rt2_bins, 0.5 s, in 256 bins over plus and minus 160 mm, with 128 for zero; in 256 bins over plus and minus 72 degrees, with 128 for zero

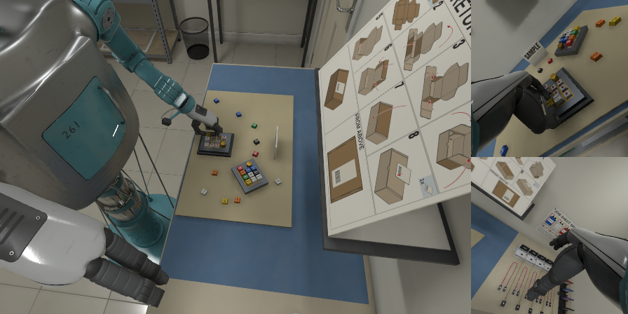R 472 -287 529, 0 0 -100, 100 0 0, 96, tips 15 -12 123, 21 106 124, 4 106 125. L 313 250 32, 0 0 -100, -97 -23 0, 6, tips 17 -31 106, 18 -62 108, 6 -44 67. Base. Camera 628 -307 818, -20 52 -83, 95 32 -3

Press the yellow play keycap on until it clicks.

0 128 128 128 128 128 128 0 128 128 128 128 128 128 128 128 128 128 128 138 128 128 128 237 128 127 128 128 128 128 128 128 133 128 128 128
